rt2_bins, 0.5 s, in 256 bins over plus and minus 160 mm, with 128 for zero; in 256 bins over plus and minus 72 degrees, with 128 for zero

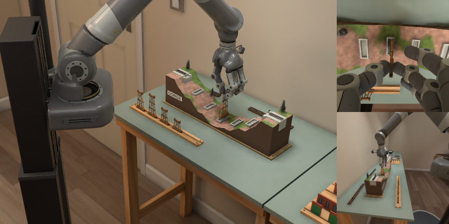R 597 190 152, 3 -3 -100, 59 -80 4, 1, tips 0 -16 176, 30 27 178, 0 8 177, -30 26 178. Base. Camera 170 -1390 1048, 11 84 -52, 99 -12 1

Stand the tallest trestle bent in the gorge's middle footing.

0 127 127 124 131 130 128 255 128 128 128 128 128 128 128 128 128 128 128 128 128 128 128
